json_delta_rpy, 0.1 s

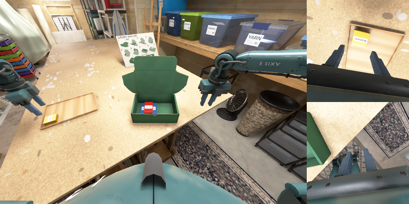R 478 -260 124, -1 -1 -100, -1 -100 1, 28. L 459 558 107, 0 -1 -100, 88 48 -1, 65. Base. Head 0 43. Camera 112 0 471, 73 0 -68, 0 -100 0

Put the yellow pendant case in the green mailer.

{"left": {"position": {"x": -0.8, "y": 1.1, "z": -9.8}}}
